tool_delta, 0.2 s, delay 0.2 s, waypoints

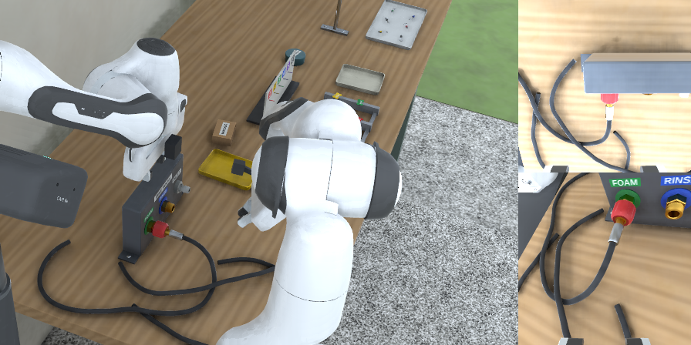R 80 1186 1255, -70 69 -20, 2 29 96, 28. L -113 1070 1264, 0 100 0, 35 0 94, 48. Camera 1320, 6 64 76, 100 -9 0

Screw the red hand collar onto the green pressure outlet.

R460509461504460453500 L499500496500500500500
